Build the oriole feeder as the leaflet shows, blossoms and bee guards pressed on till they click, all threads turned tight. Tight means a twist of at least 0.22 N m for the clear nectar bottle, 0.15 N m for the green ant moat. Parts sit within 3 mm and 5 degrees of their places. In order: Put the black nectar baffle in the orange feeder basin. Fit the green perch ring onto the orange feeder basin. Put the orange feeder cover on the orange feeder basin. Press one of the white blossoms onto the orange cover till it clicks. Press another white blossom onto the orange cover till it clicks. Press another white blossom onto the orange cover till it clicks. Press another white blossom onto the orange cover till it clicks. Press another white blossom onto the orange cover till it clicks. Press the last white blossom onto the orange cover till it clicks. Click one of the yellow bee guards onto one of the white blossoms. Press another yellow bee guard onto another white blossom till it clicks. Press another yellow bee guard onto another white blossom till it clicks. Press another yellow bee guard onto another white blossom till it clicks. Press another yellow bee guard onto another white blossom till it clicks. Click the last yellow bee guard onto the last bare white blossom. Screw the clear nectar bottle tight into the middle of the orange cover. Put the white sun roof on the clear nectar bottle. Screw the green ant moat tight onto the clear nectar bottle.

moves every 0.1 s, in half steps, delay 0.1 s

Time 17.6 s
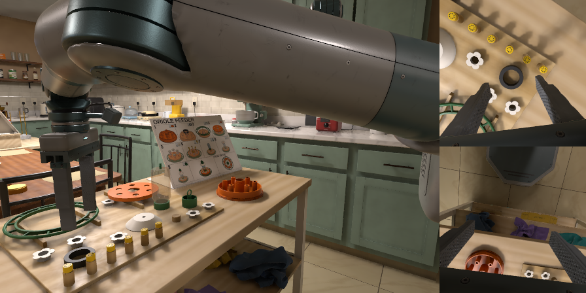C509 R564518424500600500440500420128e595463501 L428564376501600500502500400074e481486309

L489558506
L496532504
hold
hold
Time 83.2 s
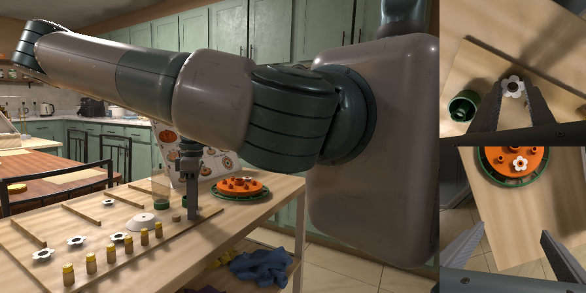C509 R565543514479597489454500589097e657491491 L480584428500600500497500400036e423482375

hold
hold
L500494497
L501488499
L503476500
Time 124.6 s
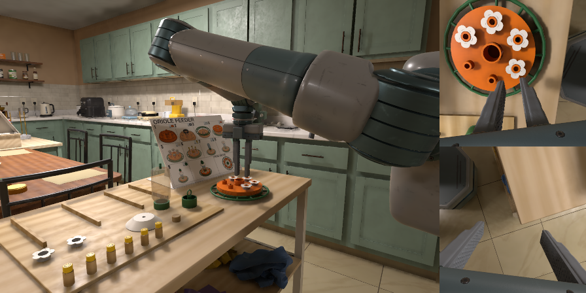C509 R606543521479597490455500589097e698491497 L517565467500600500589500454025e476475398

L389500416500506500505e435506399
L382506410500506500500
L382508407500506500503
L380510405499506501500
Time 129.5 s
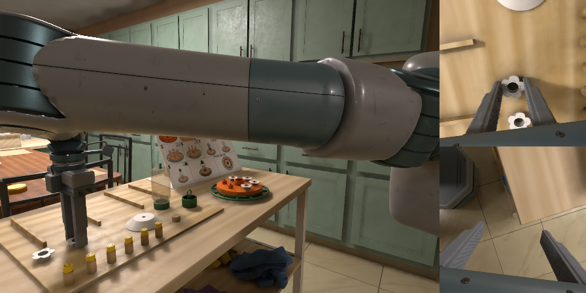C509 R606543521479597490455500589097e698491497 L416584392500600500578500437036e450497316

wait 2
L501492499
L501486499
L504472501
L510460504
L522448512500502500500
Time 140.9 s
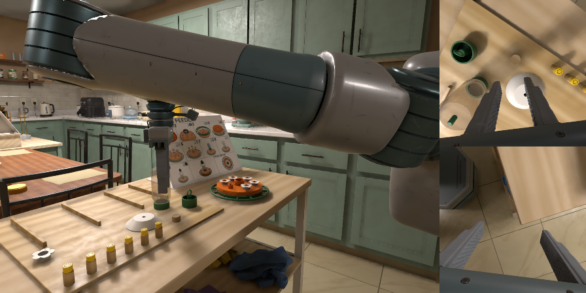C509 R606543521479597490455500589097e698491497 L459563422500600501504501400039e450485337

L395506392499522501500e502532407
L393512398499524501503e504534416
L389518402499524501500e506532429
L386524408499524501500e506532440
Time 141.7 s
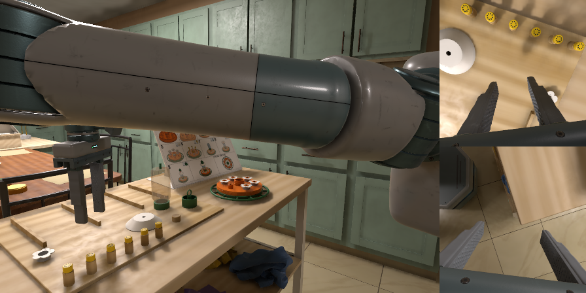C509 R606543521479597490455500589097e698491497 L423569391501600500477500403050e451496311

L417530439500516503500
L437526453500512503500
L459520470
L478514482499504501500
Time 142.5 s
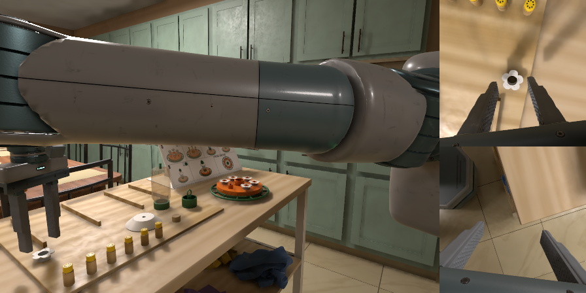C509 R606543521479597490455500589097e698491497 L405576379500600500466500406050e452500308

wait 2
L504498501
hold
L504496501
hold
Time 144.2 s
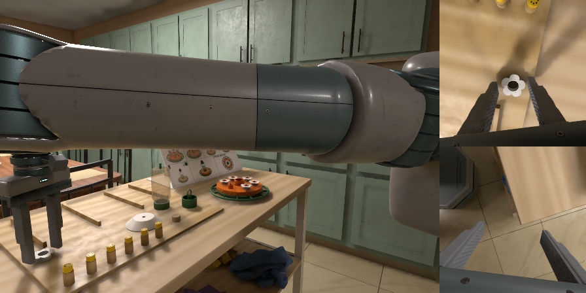C509 R606543521479597490455500589097e698491497 L406583379500600500466500406050e452501308

L503500500
L503498500501500501476
hold
hold
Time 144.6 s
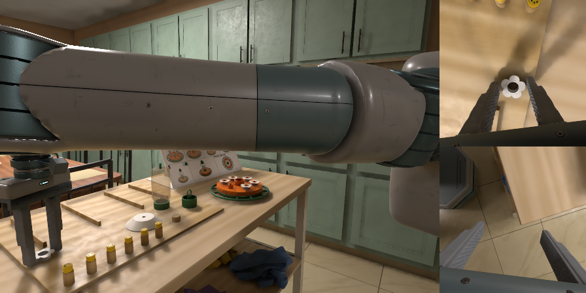C509 R606543521479597490455500589097e698491497 L406584379500600500466500406036e452502308

hold
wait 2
L501492499
L503484500
L504472501
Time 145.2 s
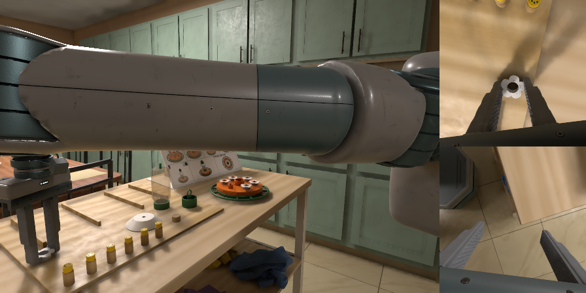C509 R606543521479597490455500589097e698491497 L406583379500600500466500406036e452502308

L509462505e499484507
L522454518499502499500
L538448530499504499500
L559450552500508500500
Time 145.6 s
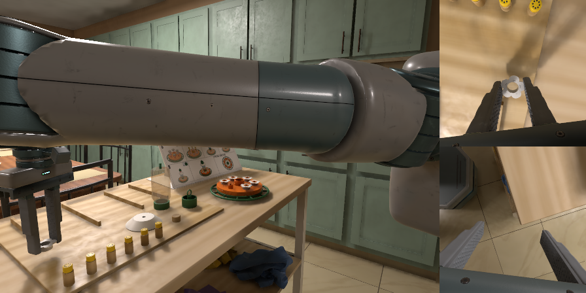C509 R606542521479597490455500589097e698491497 L407578380500600500466500406036e452500308

L576456568500510500500
L592464583500512500500
L605470592501512499500e492472553
L611472598501512499500
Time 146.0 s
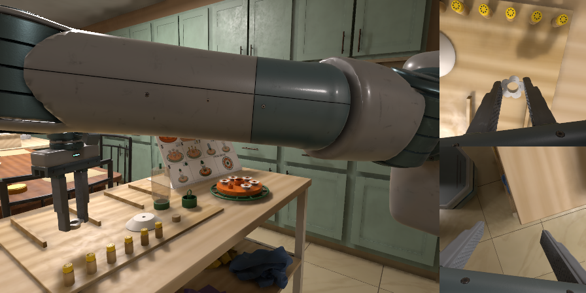C509 R606543521479597490455500589097e698491497 L419571391499600500461499408036e451497311

L613472599501514499500
L613474599499514499500
L614476600500514497500e495468591
L614476600501514499500e499462595
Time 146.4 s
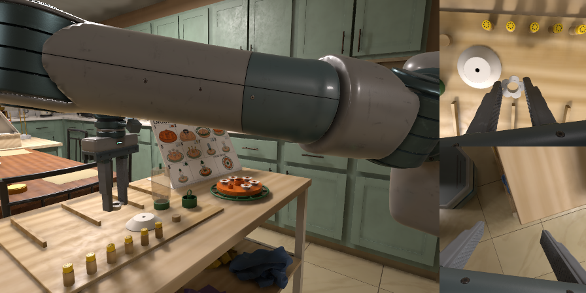C509 R606543521479597490455500589097e698491497 L437567407499600500454499411036e450492322

L613476602501514499500
L614480600501514499500
L614484600500514500500
L614488600500514500500
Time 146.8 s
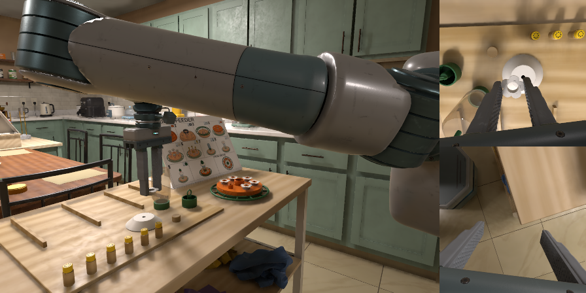C509 R606543521479597490455500589097e698491497 L455564424500600500447500415036e450486337

L613492602501514499500e522476621
L613494602501514499500
L613498602501514499500
L614500600501514499500
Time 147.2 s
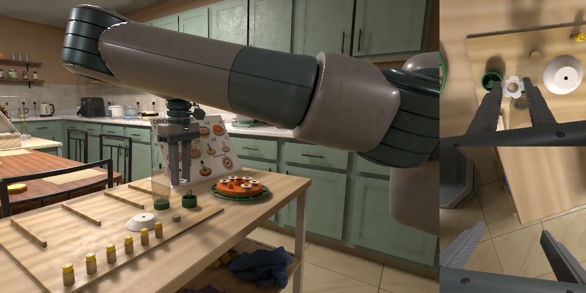C509 R606543521479597490455500589097e698491497 L473563440500600499441499419036e453482356

L614502600501512499500e546490627
L614508600503514500500
L610514599501514501500
L604524594501514501500
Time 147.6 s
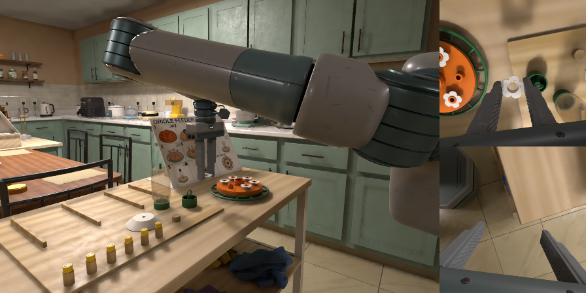C509 R606543521479597490455500589097e698491497 L491564457500600499435499424036e460480376

L595530586501512499500
L580534569501510499500e550520587
L561532551
L539526534
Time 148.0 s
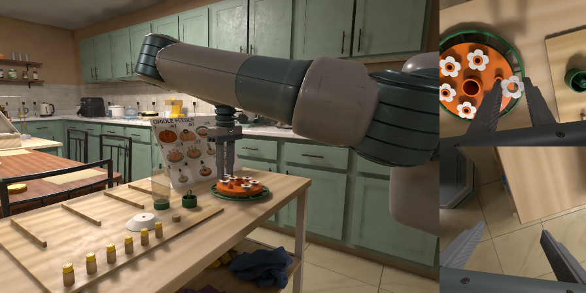C509 R606543521479597490455500589097e698491497 L506569470500600499430499428036e469483394

L523520519
L509510508503502500500
hold
hold
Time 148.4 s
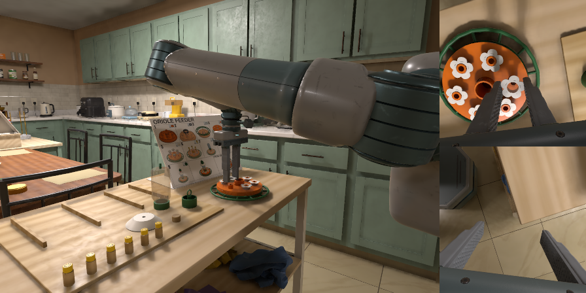C509 R606543521479597490455500589097e698491497 L510572474500600500429500429036e473485399

L500500497
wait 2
L500498497
hold
L497498494
hold
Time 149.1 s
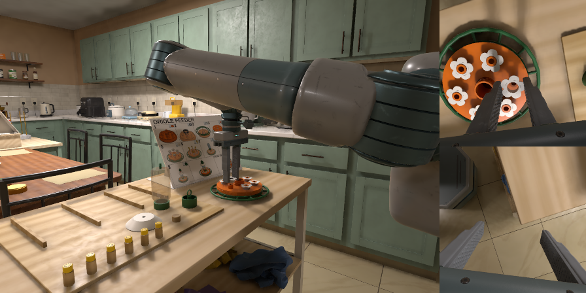C509 R606543521479597490455500589097e698492497 L510572474500600500429500429036e473485399

hold
hold
hold
L500502497
L500504497
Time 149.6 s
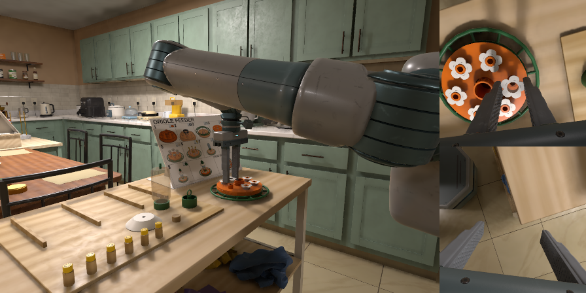C509 R606543521479597490455500589097e698492497 L510572474500600500429500429036e472485399

L500510497
L500512497
L500512497
L500510497
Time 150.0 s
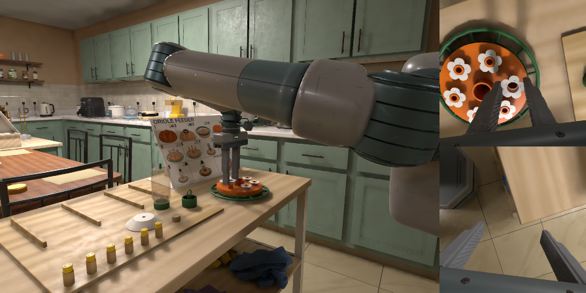C509 R606543521479597490455500589097e698492497 L510574474500600500429500429036e472486399

L500506497500500500500
hold
hold
hold
L500504497
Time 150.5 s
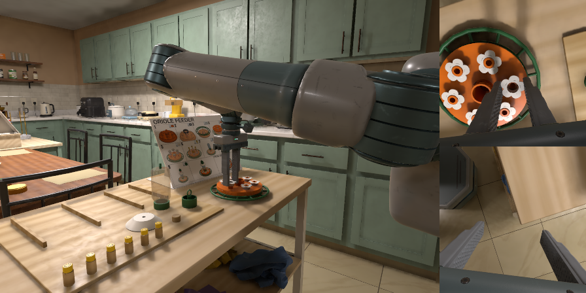C509 R606543521479597490455500589097e698492497 L510575474500600500429500429036e472486399

L500510497
L500514497
L500512497500500500510
L500506497500500500507
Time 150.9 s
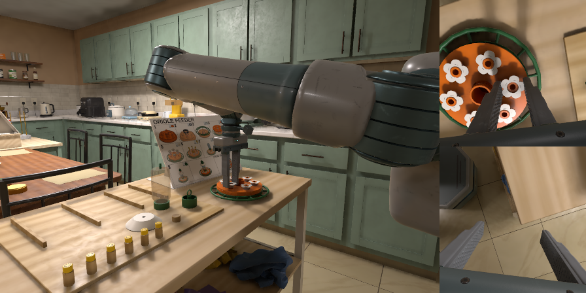C509 R606543521479597490455500589097e698492497 L510577474500600500429500429036e472487400

hold
hold
L500496497
L500484497
L500472497
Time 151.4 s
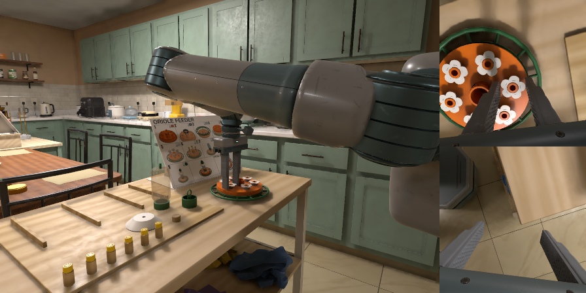C509 R606543521479597490455500589097e698492497 L510577474500600500429500429043e472488400

L499474499
hold
L498492496
hold
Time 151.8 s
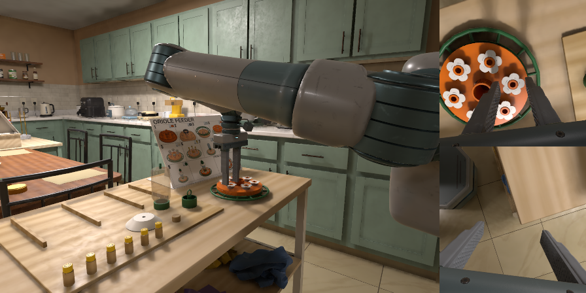C509 R606543521479597490455500589097e698492497 L510574474500600500429500429043e472486399

L500498497500500500479
L500498497
hold
hold
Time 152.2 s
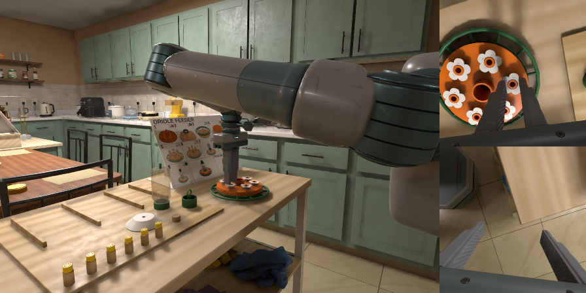C509 R606543521479597490455500589097e698492497 L510574474500600500429500429022e472486399

hold
L500506497
L500512497
L500518497
L500520497
L500520497
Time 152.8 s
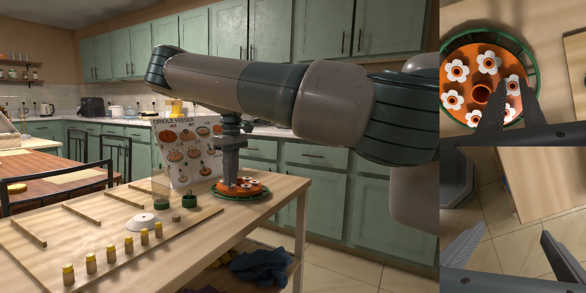C509 R606543521479597490455500589097e698492497 L510575473500600500429500429022e472487400

L499524499
L500526497
L500524497
L500508497
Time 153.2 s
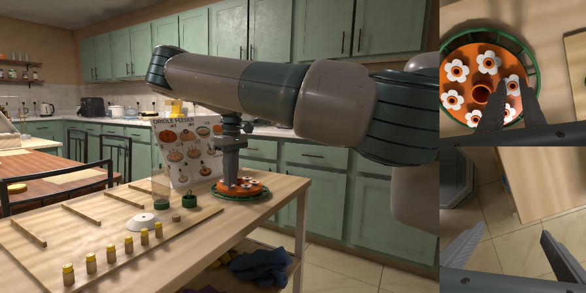C509 R607542520479597490455500589097e698491497 L510576474500600500429500429022e472488400

L498490496
L498486496
hold
hold
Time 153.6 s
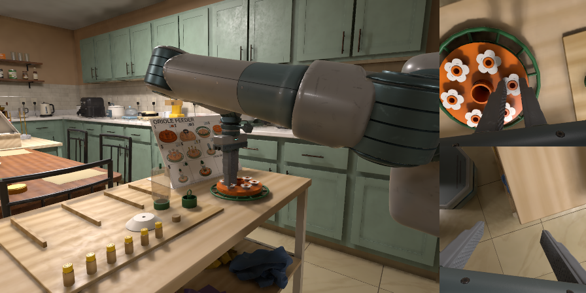C509 R606543521479597489455500589097e698492497 L509575474500600500429500429022e472487400

hold
hold
hold
L500494500e504494504
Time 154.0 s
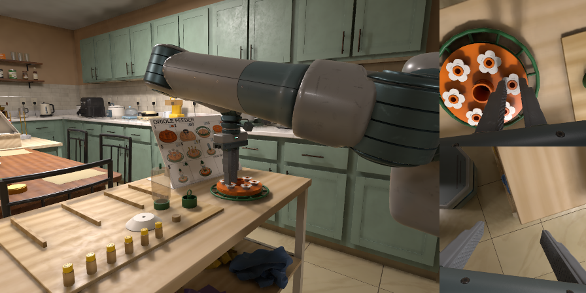C509 R606543521479597490455500589097e698491497 L510574473500600500429500429022e472487399

L500486497
L500474497
L497464492500498500500
L488456481500494500500
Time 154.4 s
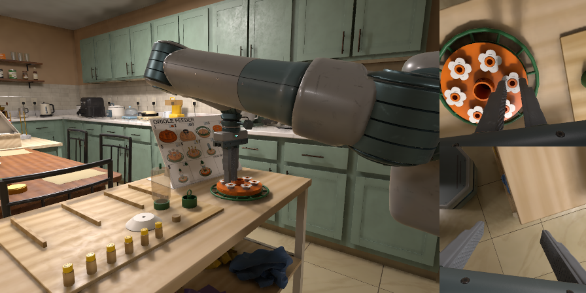C509 R606543521479597490455500589097e698491497 L510572473500600500429500429022e472485399

L479456467500488500500
L464462445500482500500
L452472423500474500500
L438484402500466500500e448486406
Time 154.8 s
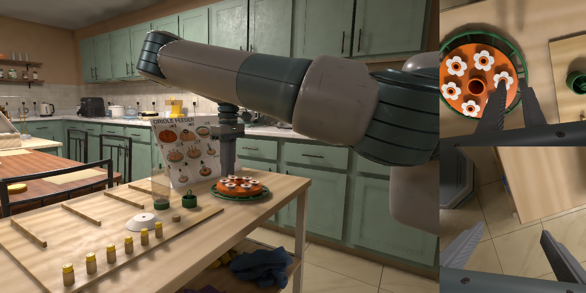C509 R606543521479597490455500589097e698491497 L506565468500600500434500425022e470481394

L428494387500460500503e443490387
L422502378500456500500e445498380
L419506376500456500500e447504372
L420508374499456499500e453510369
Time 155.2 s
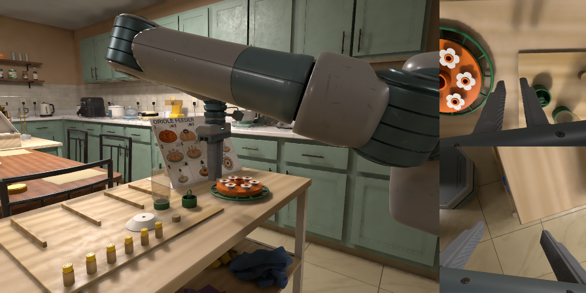C509 R606543521479597490455500589097e698491497 L494564451499600501452500412025e461479377

L420506374499456499500e458514366
L420508374499456499500e465518364
L419506373500454500503e472522362
L420508371500454500500e481524362
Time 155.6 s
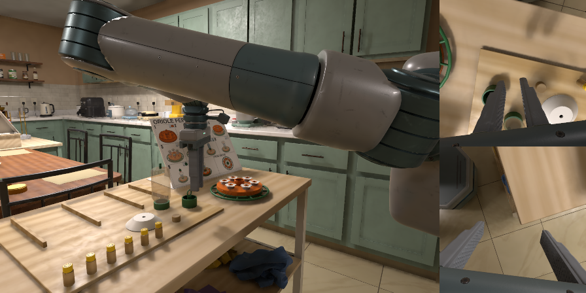C509 R606543521479597490455500589097e698491497 L481566431500600501475501403027e453481355

L420508374500456500500e486534362
L426510382497458500500e492536373
L434514395497462500500e497540388
L447516413497470500500e502530412
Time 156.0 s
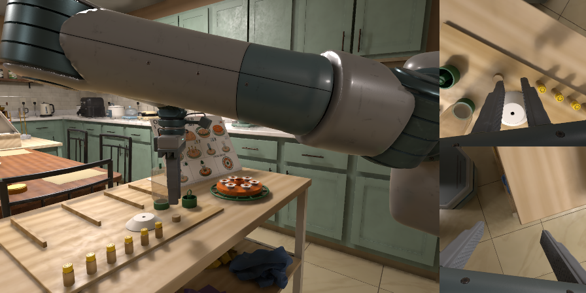C509 R606543521479597490455500589097e698491497 L468567412500600501499501400028e450486331

L459516432499476501500
L473514456
L485510475500492500500
L494506489500496500500
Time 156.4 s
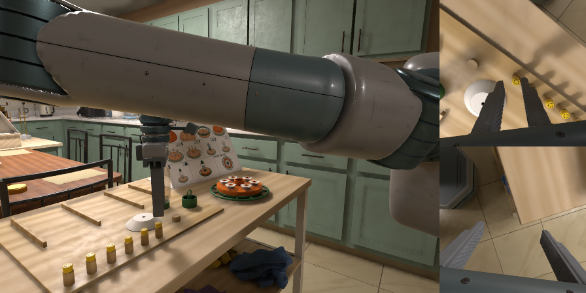C509 R606543521479597490455500589097e698492497 L461570401500600500512500401028e451490318

hold
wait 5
L503500500
hold
hold
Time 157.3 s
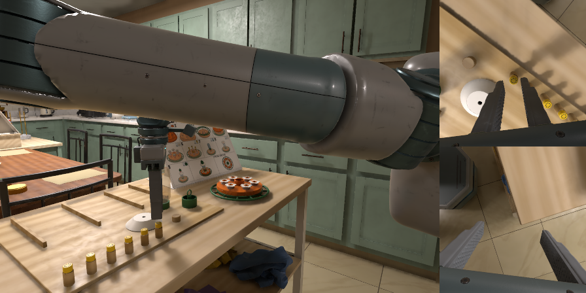C509 R606543521479597490455500589097e698492497 L461571401500600500513500401028e451491317

hold
L503506497
L503514497
L504526496
L504534496
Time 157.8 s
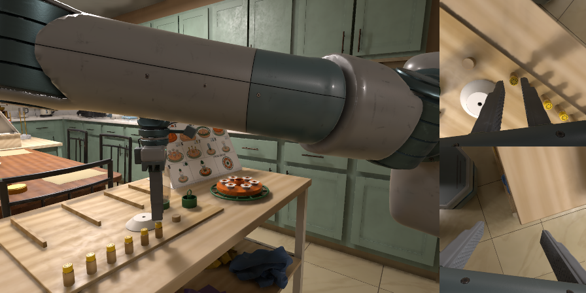C509 R606543521479597490455500589097e698492497 L461572401500600500513500401028e451492317

L504532496
L501524499
L500514497
hold
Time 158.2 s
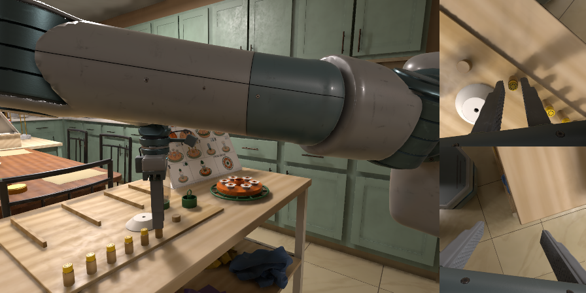C509 R606543521479597490455500589097e698492497 L462577400500600500513500401028e451493317

hold
L501498499
L501498499500500500481
hold
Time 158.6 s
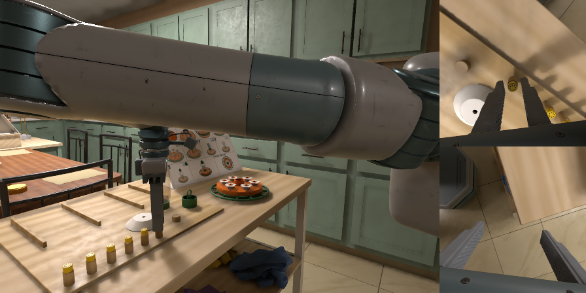C509 R606543521479597490455500589097e698492497 L461578400500600500513500401028e450494317

hold
hold
hold
L501498499500500500494
hold
L501498499500500500504
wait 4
L501492499
L501486499
